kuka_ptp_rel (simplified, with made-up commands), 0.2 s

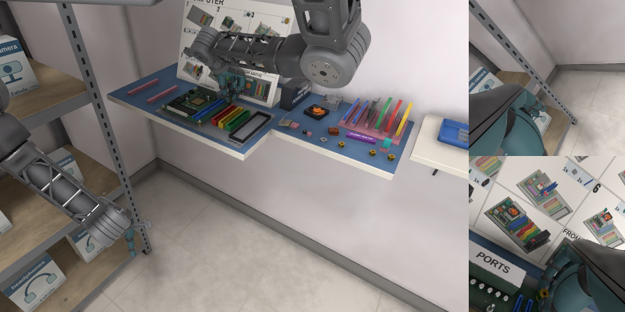R joints 23 27 -64 96 -5 -85 94, 461 -126 913, 0 0 -100, 85 -53 0, 6, tips 12 35 123, 24 58 125, 5 55 124, -10 41 62. L joints -9 7 -83 44 -47 -63 145, 74 112 632, -1 0 -100, -88 -48 1, 96, tips 15 12 123, 21 -106 124, 4 -106 125, -13 -107 122. Torso joints 577. Camera -371 -267 1364, 76 11 -64, 15 -99 0

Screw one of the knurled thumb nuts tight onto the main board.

R: PTP_REL {A1 1.18, A2 2.97, A3 -2.14, A4 1.77, A5 1.69, A6 4.42, A7 -3.49}
R: GRIP(13.0)
R: SET_thumb({thumb_x -1.4, thumb_y -7.2, thumb_z 1.0})
R: SET_index({index_x -0.3, index_y 5.2, index_z 0.6})
R: SET_middle({middle_x 0.1, middle_y 5.0, middle_z 0.7})
L: PTP_REL {A1 0.02, A2 -0.24, A3 -0.03, A4 -0.35, A5 -0.05, A6 0.09, A7 0.13}
